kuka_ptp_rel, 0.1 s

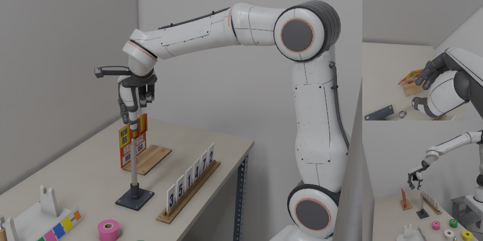R joints -8 6 103 -49 52 45, 664 11 241, 2 -4 -100, 86 -51 3, 29, tips 21 41 177, 34 91 178, 9 91 178, -14 57 94, -30 55 84. Torso joints 509. Base. Camera -256 761 771, 63 -66 -41, -72 -69 1

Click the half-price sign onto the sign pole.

PTP_REL {A1 2.38, A2 1.01, A3 -1.09, A4 6.30, A5 -3.37, A6 -8.65}
GRIP(28.7)
